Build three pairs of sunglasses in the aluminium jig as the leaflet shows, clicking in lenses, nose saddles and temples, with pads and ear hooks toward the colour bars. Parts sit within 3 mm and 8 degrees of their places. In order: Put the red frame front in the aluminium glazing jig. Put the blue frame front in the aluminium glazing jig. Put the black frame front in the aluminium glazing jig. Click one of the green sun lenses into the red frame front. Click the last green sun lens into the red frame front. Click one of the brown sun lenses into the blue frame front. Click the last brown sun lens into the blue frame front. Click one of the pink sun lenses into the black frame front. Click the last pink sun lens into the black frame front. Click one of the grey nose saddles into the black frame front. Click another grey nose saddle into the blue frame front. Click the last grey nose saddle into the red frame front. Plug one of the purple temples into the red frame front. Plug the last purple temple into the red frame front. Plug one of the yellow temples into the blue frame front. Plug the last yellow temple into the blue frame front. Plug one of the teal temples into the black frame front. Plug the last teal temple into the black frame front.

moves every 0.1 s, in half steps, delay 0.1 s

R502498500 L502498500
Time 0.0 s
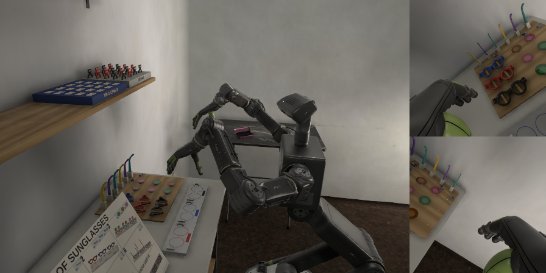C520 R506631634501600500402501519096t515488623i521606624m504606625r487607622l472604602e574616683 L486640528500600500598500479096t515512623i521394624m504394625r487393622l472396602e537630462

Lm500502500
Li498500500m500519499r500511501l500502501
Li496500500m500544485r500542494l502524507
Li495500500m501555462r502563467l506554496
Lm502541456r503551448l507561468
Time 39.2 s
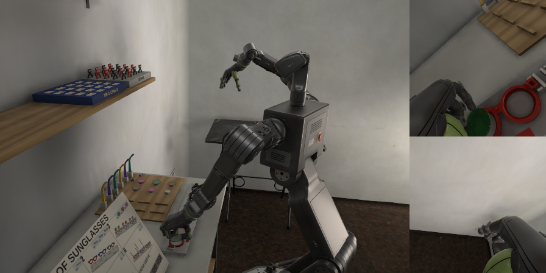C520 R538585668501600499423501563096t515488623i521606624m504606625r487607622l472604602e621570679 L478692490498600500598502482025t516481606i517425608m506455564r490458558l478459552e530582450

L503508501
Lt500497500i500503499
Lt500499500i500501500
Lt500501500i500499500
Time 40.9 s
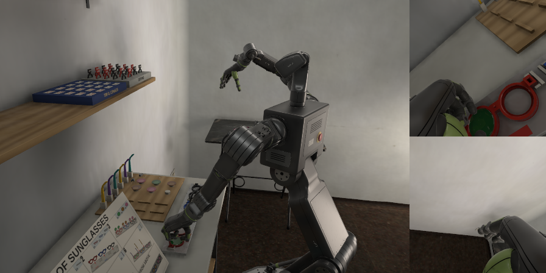C520 R538585668501600499423501563096t515488623i521606624m504606625r487607622l472604602e621570679 L479693490499600501598501481013t517473606i517433608m506456573r490460565l479461559e530582450

Lt500499499i500501499m500500501r499500500l500500501
Lt501492498i501506498m500500499r500500499l500500499
L503500501t500499500i500501500m500500501r500500501l500500501
L503508501t501494498i501507498m500500498r500500499l500500498
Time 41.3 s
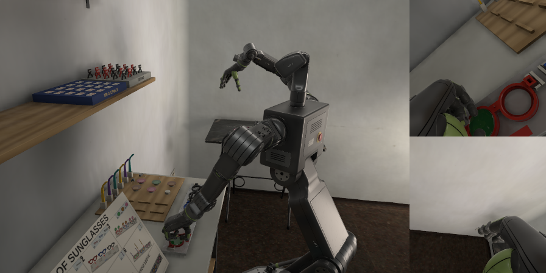C520 R538585668501600499423501563096t515488623i521606624m504606625r487607622l472604602e621570679 L479693490499600501598501481008t517470605i518438606m506457573r490460565l479461559e530582450

L503516501497500499500t500501502i499497502m500500501r500500501l500500501
L502520499
L502520499t500503502i499495502
L502526499i499494503
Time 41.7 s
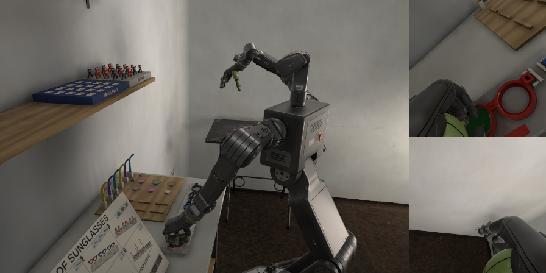C520 R539585668500600499423501563096t515488623i521606624m504606625r487607622l472604602e621570679 L479695490499600500598501482005t517468604i518440605m507457574r490460566l478461560e529584451

L502532499t500504503i499494504
L502532499t500504504i498493505
Lt500505505i498492507
Li498491507
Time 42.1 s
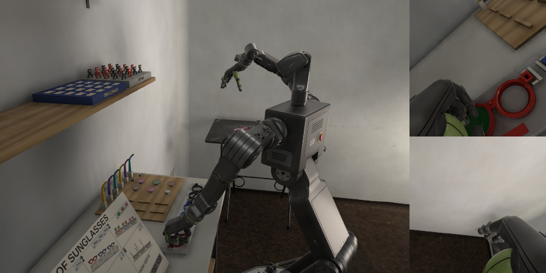C520 R540585668500600499423501563096t515488623i521606624m504606625r487607622l472604602e621570679 L479696490498600500598502482005t517468602i519439604m507457574r490460566l478461560e528585451

Lt501506506i498490508
L502528499t500511507i497486508
L502514499t500512507i497484508
L500498500t500513507i497482508
L499482503t500512506i497484506
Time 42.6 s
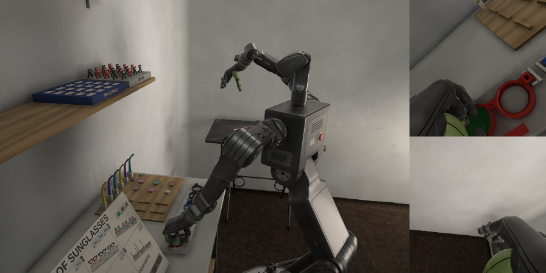C520 R539585668500600499423501563096t515488623i521606624m504606625r487607622l472604602e621570679 L479695490499600500598501481011t517472606i517434608m507457574r490460566l478461560e529584451

L499468509500500500500t499515503i497482503
L491458533t498513501i497478501
L484456561t498506499i499495499
L478466587t499500499i501505498
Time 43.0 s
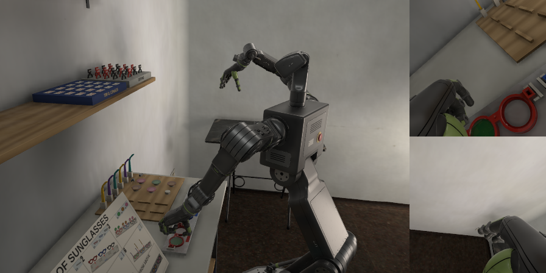C520 R538585668501600500423501563096t515488623i521606624m504606625r487607622l472604602e621570679 L477688495500600500598500482041t516489611i514410613m507457574r490460566l478461560e529580451

L472478599
L469488603i501505500
L470494605i500502500
L472498604
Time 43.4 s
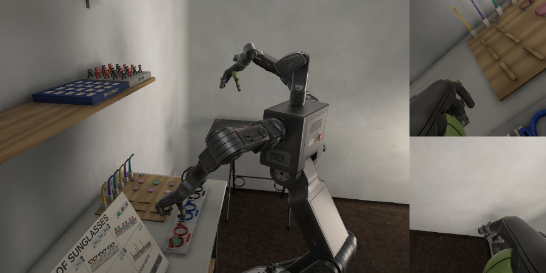C520 R538585668501600499423501563096t515488623i521606624m504606625r487607622l472604602e621570679 L471684516500600500598500482034t515487610i515419611m507457574r490460566l478461560e519585456

L472500604
L472500604
L472498604
L470498605
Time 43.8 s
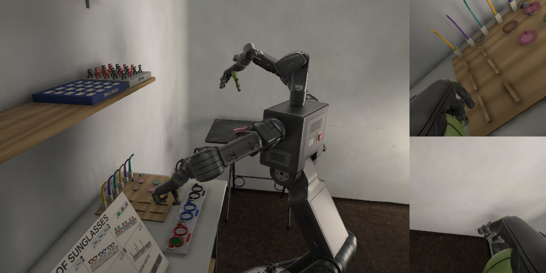C520 R538585668501600500423501563096t515488623i521606624m504606625r487607622l472604602e621570679 L464684540500600500598500482034t515487610i515419611m507457574r490460566l478461560e506603464

L470498605e450572580
L472498604e455562587
L472496604e461556591
L472498604e466550595
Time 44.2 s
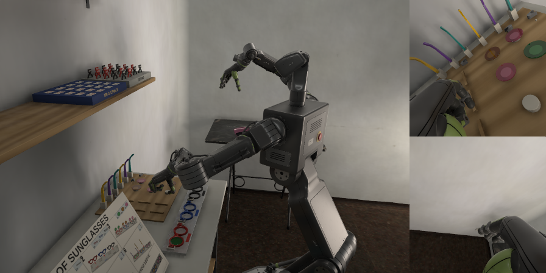C520 R538585668501600500423501563096t515488623i521606624m504606625r487607622l472604602e621570679 L457684563500600500598500482034t515487610i515419611m507457574r490460566l478461560e495619480

L471498602e470540600
L471498602e476532604
L473500601e484526602
L475498590e489518593
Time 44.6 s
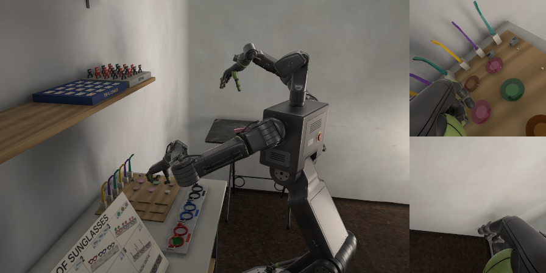C520 R538585668501600499423501563096t515488623i521606624m504606625r487607622l472604602e622570679 L450685586500600500598500482034t515487610i515419611m507457574r490460566l478461560e488628502

L480498573e495512579
L487498552e499506556
L492498531
L497498514
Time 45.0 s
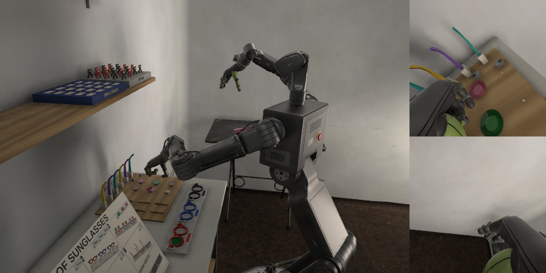C520 R538585668501600499423501563096t515488623i521606624m504606625r487607622l472604602e622570679 L445685601500600500598500482034t515487610i515419611m507457574r490460566l478461560e486631519

hold
hold
L501498497
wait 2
L501498497
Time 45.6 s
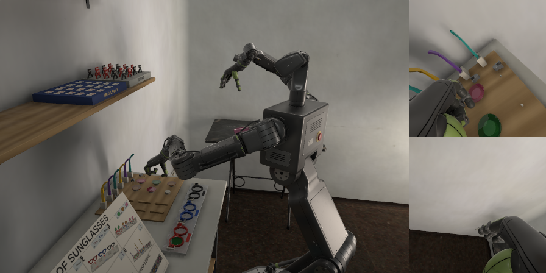C520 R538585668501600499423501563096t515488623i521606624m504606625r487607622l472604602e622570679 L445685602500600500598500482034t515487610i515419611m507457574r490460566l478461560e487631521

hold
L501498497
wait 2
L502518499
L502536499500498500500
L502540499
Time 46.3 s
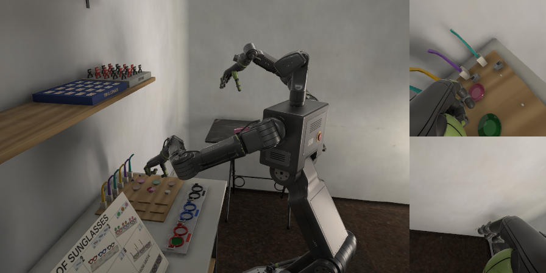C520 R538585668501600499423501563096t515488623i521606624m504606625r487607622l472604602e622570679 L445687602500600500598500482034t515487610i515419611m507457574r490460566l478461560e487632521

L502534499
L501518497
L501504497
hold
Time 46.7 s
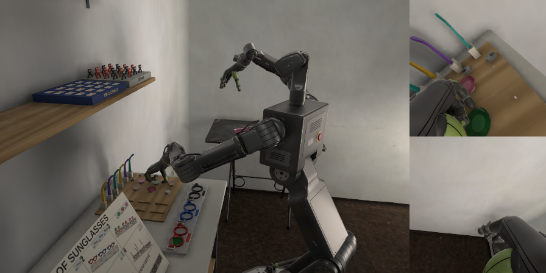C520 R538585668501600499423501563096t515488623i521606624m504606625r487607622l472604602e622570679 L445694602500600500598500482034t515487610i515419611m507457574r490460566l478461560e488635522

Lt501495497i501505497
hold
hold
Lt501496499i501504499
